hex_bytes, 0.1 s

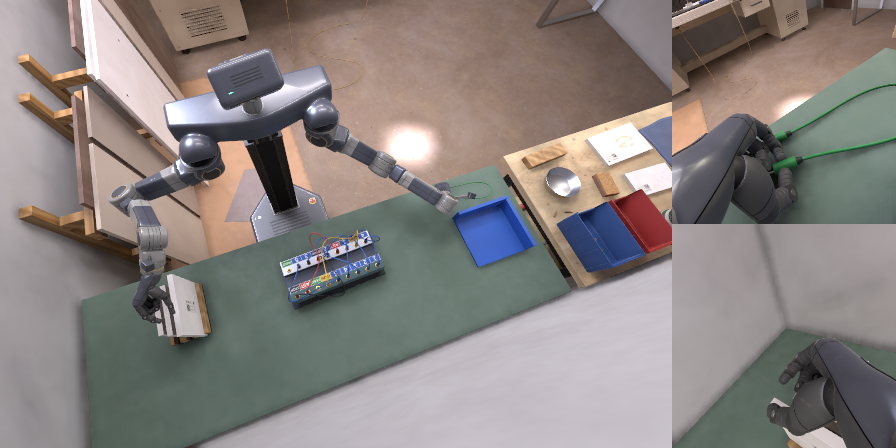R -499 956 62, 46 64 -61, -80 -1 -60, 15, tips 15 26 125, 16 68 125, 6 43 74, -10 40 66, -21 39 60. L 520 1271 606, 35 94 3, 9 0 -100, 0, tips 18 -35 105, 19 -56 107, 7 -44 64, -10 -41 57, -21 -40 52. Base. Camera 2131, 1 94 35, 100 -1 0

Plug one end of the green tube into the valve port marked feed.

800800800800800800D7F8008008008008008008008008008008008008008008008528047217FA805811FFF7FF8328267F67CD827800800800800800800800800800800800800
